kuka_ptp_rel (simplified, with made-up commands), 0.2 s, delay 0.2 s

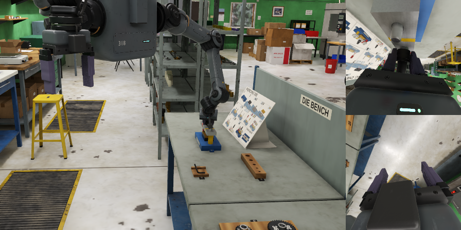R joints 2 127 -6 115 -70 32 118, 354 -497 561, 0 0 -100, 0 -100 0, 94. L joints 19 74 -86 94 -66 -51 -120, 64 618 131, -35 63 -69, -88 -48 1, 36. Torso joints 708. Base. Camera 1008 -969 730, -58 76 -29, 79 61 3

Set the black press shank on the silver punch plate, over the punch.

R: PTP_REL {A1 -0.05, A2 0.02, A3 0.04, A4 -0.07, A5 0.01, A6 0.02, A7 -0.03}
L: PTP_REL {A1 0.04, A2 -0.05, A3 0.03, A4 -0.02, A5 -0.06, A6 0.00, A7 0.02}
L: GRIP(49.5)
